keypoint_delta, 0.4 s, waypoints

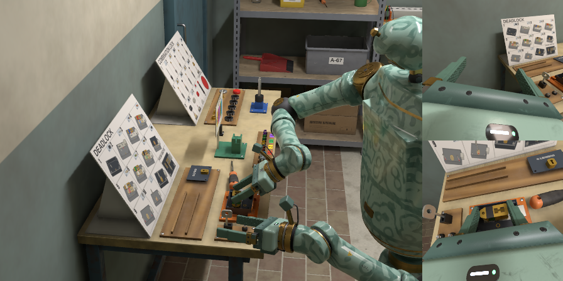R 72 917 1507, -79 60 9, 10 -1 99, 60. L 45 788 1144, -91 7 41, 41 30 86, 110. Base. Camera 966, 0 44 90, 100 1 0

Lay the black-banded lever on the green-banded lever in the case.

R501504495501502520505502499 L500500500500500500500500500 B500500500
